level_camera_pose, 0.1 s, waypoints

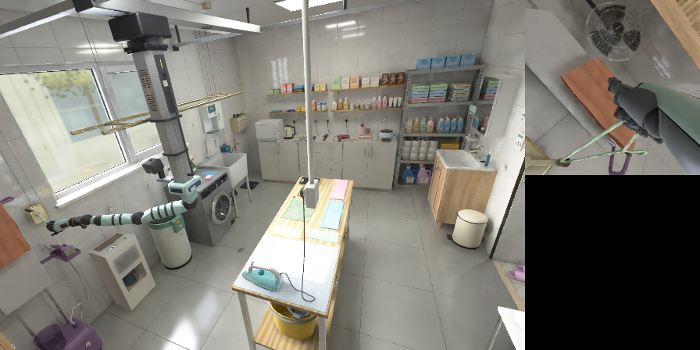R -1554 823 1381, -89 -16 42, -45 15 -88, 0, tips 57 99 79, 22 53 76, 5 53 75, -12 51 76, -29 49 68. Base. Camera 2083, -5 41 91, 99 11 0
R111706595411484542455515412000t500500500i500500500m500500500r500500500l500500500 B500500500

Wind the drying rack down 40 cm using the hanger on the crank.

R110701599413487548451514414000r500499499l500500501
